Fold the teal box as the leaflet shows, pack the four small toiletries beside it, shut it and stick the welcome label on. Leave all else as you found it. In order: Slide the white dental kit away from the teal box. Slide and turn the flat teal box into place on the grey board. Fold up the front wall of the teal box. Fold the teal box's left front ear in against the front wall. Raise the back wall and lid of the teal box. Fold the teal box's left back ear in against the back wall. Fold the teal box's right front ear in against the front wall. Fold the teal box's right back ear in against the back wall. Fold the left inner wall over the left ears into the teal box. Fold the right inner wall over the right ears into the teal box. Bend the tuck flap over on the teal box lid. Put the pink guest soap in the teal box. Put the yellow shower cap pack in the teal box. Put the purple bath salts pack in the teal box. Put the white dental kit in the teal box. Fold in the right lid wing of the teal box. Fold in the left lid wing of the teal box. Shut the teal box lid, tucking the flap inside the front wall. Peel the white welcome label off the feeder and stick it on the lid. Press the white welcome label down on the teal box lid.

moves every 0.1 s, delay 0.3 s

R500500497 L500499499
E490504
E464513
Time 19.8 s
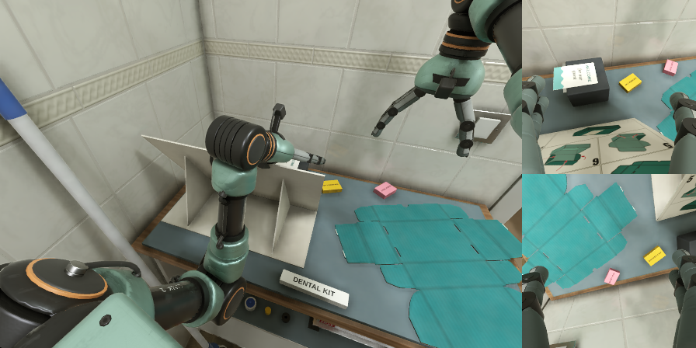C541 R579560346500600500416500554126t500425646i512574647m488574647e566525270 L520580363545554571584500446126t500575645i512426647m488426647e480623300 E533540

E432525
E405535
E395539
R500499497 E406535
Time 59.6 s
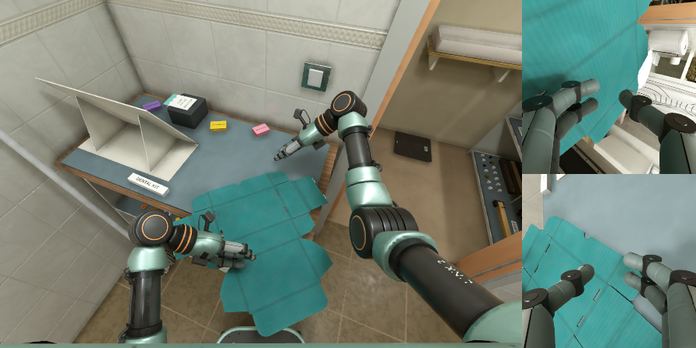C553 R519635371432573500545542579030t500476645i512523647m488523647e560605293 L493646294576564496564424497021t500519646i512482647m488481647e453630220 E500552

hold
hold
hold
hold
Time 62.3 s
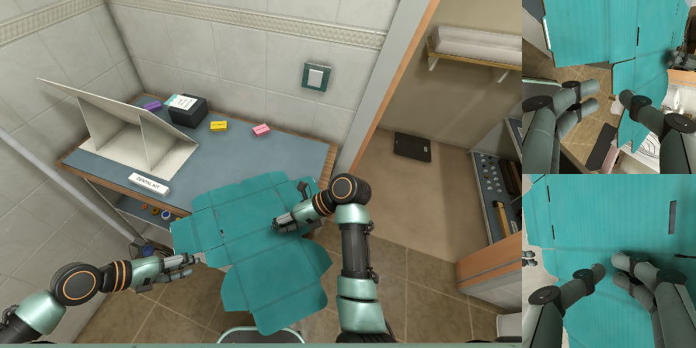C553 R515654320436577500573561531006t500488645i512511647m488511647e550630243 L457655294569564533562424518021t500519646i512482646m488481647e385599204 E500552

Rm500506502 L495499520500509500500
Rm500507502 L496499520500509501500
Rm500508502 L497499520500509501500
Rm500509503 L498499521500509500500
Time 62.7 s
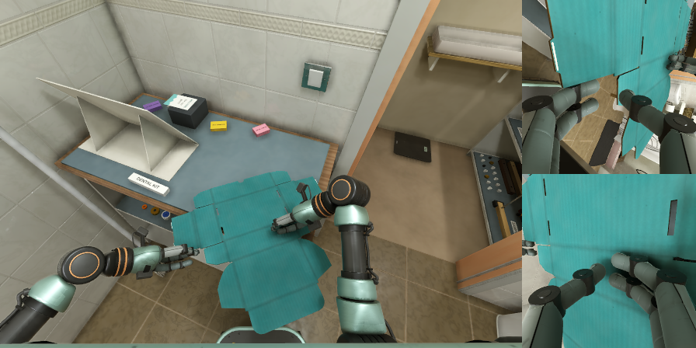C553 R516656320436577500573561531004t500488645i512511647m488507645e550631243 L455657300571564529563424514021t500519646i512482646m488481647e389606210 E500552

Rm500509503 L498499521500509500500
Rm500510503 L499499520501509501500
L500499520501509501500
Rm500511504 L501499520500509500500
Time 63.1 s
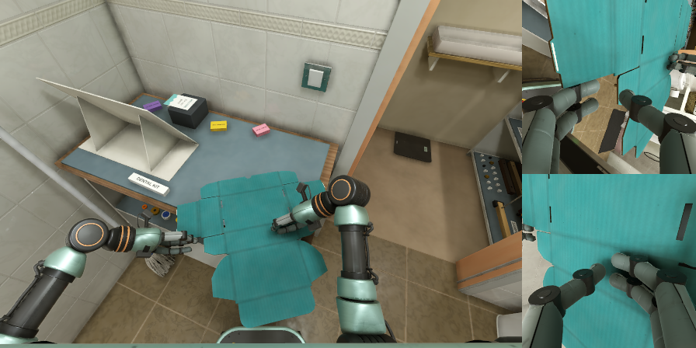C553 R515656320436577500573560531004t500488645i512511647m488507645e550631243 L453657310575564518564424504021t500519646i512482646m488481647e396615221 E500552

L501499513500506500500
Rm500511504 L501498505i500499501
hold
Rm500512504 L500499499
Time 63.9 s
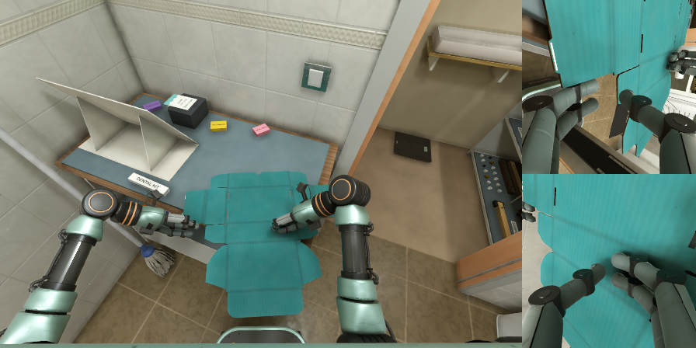C553 R515655320436577500573561531005t500488645i512511647m488509646e550630243 L453657320577564506564424494021t500519646i512481647m488481647e404622237 E500552

R501484499m500514505 L514469484i500501499
R501482514504496500500 L526472483499501500500
R501486532507491501500m500496499 L537486480497501500500
R501490541509488501500m500491497 L542495479497501500500
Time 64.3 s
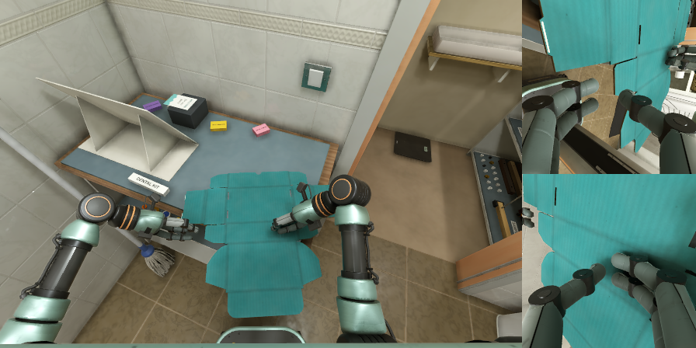C553 R515655319436577500573561531005t500488645i512511647m488510646e550630243 L453656316576564507565424494021t500519646i512481647m488481647e402620232 E500552

R502491544509488500500m500490496 L543498479497501500500
R501491543510488500500 L544498477497501500500
R501491541510488500500m500497499 L542498477497501500500
R501491541510488500500 L542498477497502500500
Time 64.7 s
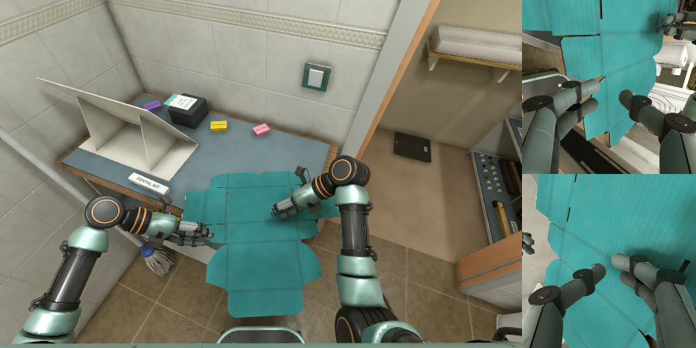C553 R515649331436577499569558544009t500488645i512511647m488517649e552628255 L467647308576565504565424495020t500519646i512482646m488481647e410625228 E500552

R501491543510488501500 L542498478497502500500
R500492543510489501500 L529498486
R501492542509489500500 L511499494
R499492540509489499500
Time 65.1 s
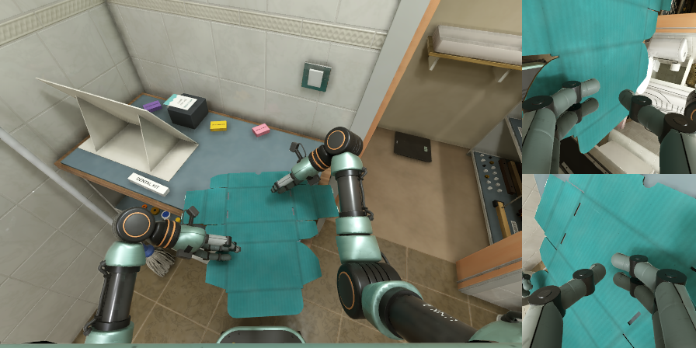C553 R516646347436577498560552561006t500488645i512511647m488512647e555620274 L483646299576565501565424498020t500519646i512482646m488481647e439631222 E500552

R498492537509490500500
R499494527507493500500
R501496512 L501499499
R501499500501499500500
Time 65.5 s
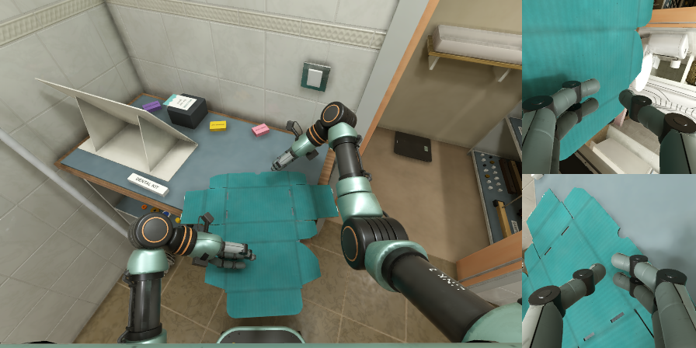C553 R515643366436577497547543577006t500488645i512511647m488511647e556607291 L492646294576565498565424499020t500519646i512482646m488481647e453630219 E500552

hold
hold
R484502496499501505500t500491500i500509500m500508500 L499510500
R470505493499501510500t500483500i500517500m500517500 L499520500
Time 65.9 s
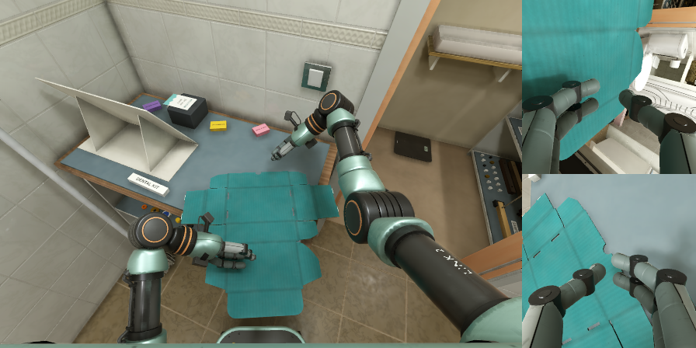C553 R516641375436577497540537584006t500488645i512511647m488511647e557599297 L493646294576565498565424498020t500519646i512482646m488481647e454630219 E500552

R473512492500500508500t500479500i500521500m500521500 L499522499500500501500
R485517495500500504500 L500520498
R494520497 L501519498500500501500
R499518499 L500517499
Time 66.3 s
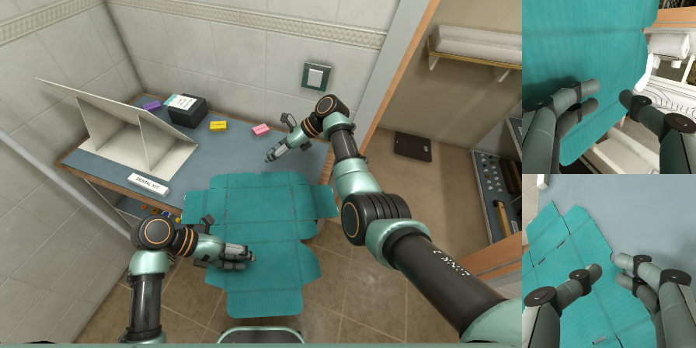C553 R511642375432573497538539584013t500484645i512514647m488514647e555600296 L493649294576565498565424498020t500519646i512482646m488481647e452630218 E500552

R501511499 L500510500
R501503499501500499500
Li500498501
hold
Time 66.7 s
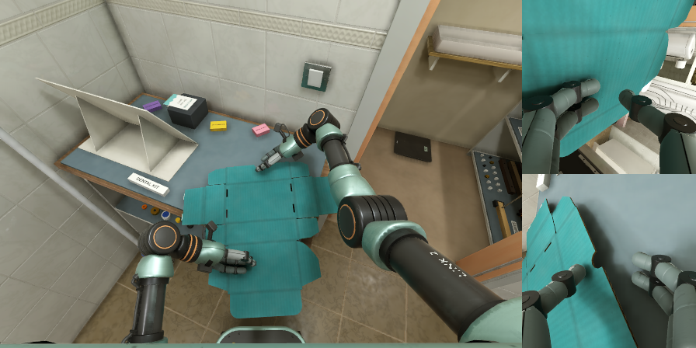C553 R505649373428569496536542583049t500466645i512532647m488532647e554600296 L493658294576565498565424498020t500519646i512482646m488481647e452630216 E500552

R500499497 Li500497501
R501500492500500501500 Li500497501
R501500486499501501500
R502500483499501501500 Li500496501
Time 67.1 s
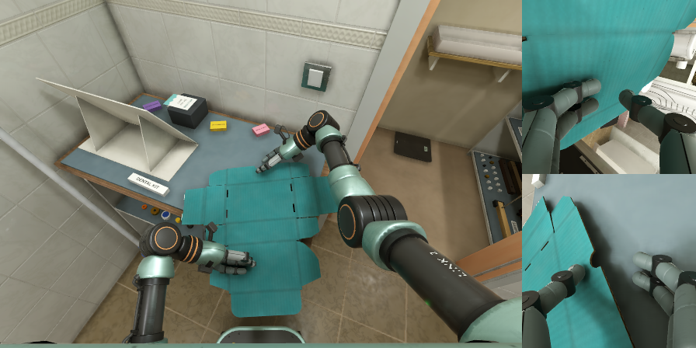C553 R505651373429570497536541584050t500466645i512533647m488533647e554600296 L493660294575566498566425498020t500519646i512483646m488481647e452630216 E500552

R502499484500501502500 L500496500
R502499489t500501501 L500480503
L500465509500501500500
Rt500501500 L501467522i500501500
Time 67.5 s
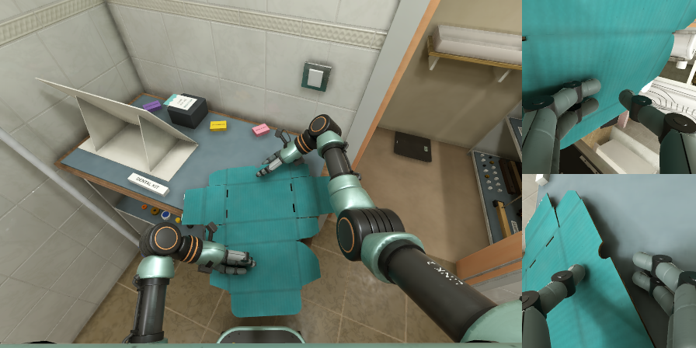C553 R506651369428569497536542583050t500466645i512533647m488533647e554606291 L493660294575566498566425498020t500519646i512483646m488481647e452630216 E500552

Rt500500499 L502480534500501500500
L503490542
Rt500499500 L504495545
L504498545
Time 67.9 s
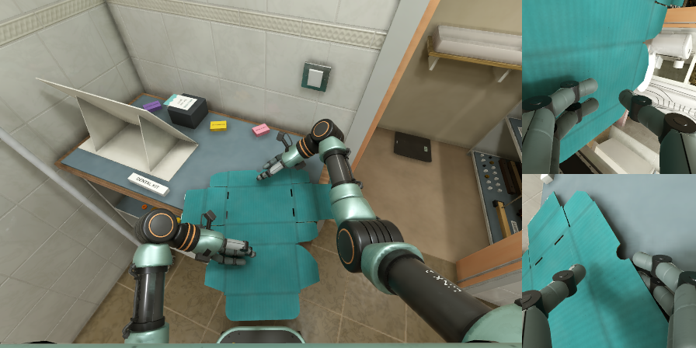C553 R506651366427568497536542583050t500466646i512533647m488533647e554609288 L493649300575566498566425498022t500519646i512480647m488481647e453631224 E500552

L504498545
L503498545
L503500543
L503508539
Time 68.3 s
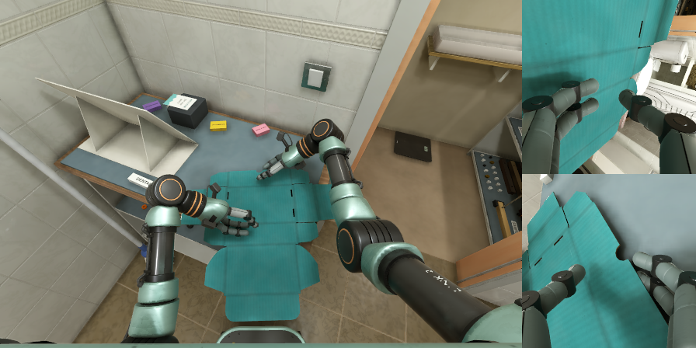C553 R506651366427568497536542583050t500466645i512533647m488533647e554609288 L494647318575566497566425498021t500519646i512481647m488481647e453631244 E500552

L502517531
L501519517
L500516505
L500516499i500499500
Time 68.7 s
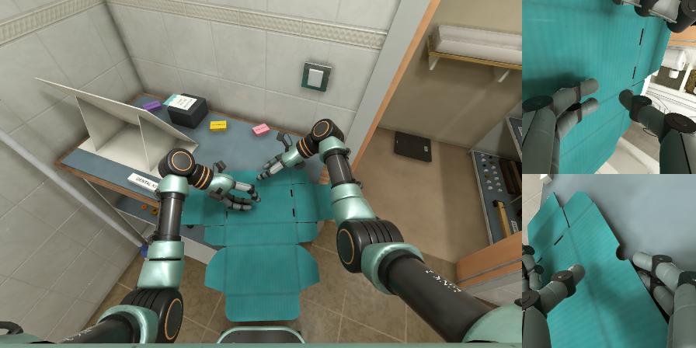C553 R506651366427568497536542583051t500466646i512533647m488533647e554609288 L496647336575566496565424498021t500519646i512481647m488481647e451626261 E500552

Rm500497500 L500517498i500497500
Rm500495499 L501514498i500494501
Rm500494499 Li500490503m500491503
Rm500493499 Li500487504m500487504
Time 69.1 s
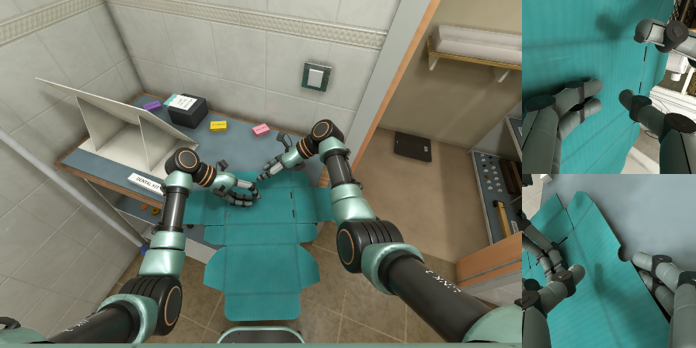C553 R506652366427568497536543583052t500466646i512533647m488537647e554609288 L496654343575566497566425497016t500519646i512486646m488486645e451625265 E500552

Rm500492499 Li500485504m500485505
R500497499m500492499 Li500483504m500483505
R502491491500500499500m500491498 Li500481505m500482505
R504484481500500498500m500491498 Li500480505m500480505
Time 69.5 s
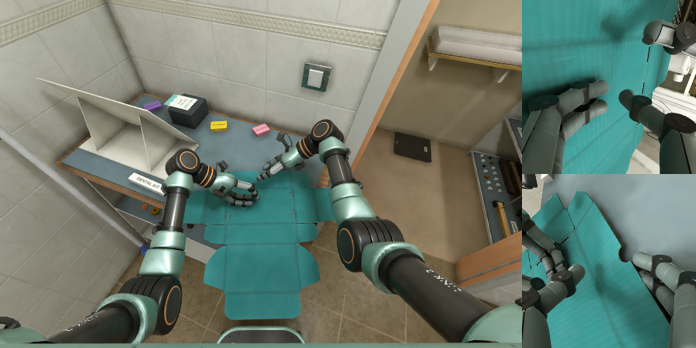C553 R506652366427568497536543583052t500466646i512533647m488537647e554609289 L495655344574567498567426497011t500519646i512491644m488491644e451625266 E500552

R506482475500500499500m500490498 Li500478505m500479505
R507483473m500489498 Li500478504m500478504
R508489472m500488498 Li500477504m500478504
R507495475499500499500m500488498 Li500477503m500477504
